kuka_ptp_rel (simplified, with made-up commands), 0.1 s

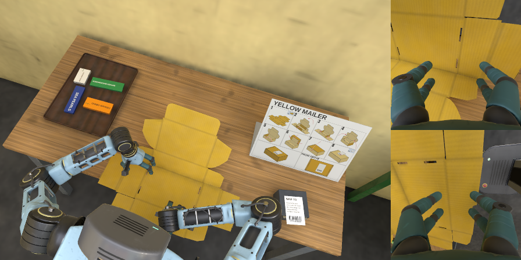R joints 76 25 -114 132 46 -82 -62, 284 -42 864, 25 3 -97, -97 4 -25, 49, tips 18 -33 131, 19 33 131, -19 33 131, -19 -33 131. L joints 31 39 -41 111 60 -94 -37, 431 140 899, 2 -25 -97, -8 97 -25, 84, tips 19 50 131, 19 -50 131, -19 -50 131, -19 50 131. Torso joints 741. Base. Camera 20 -93 2085, 48 6 -88, 30 -95 10

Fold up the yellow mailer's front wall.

R: PTP_REL {A1 -0.92, A2 -0.56, A3 -0.84, A4 0.01, A5 -1.31, A6 -0.25, A7 1.01}
R: GRIP(49.3)
L: PTP_REL {A1 1.81, A2 -4.47, A3 -4.02, A4 -3.15, A5 -3.37, A6 -1.67, A7 1.74}
L: GRIP(84.2)
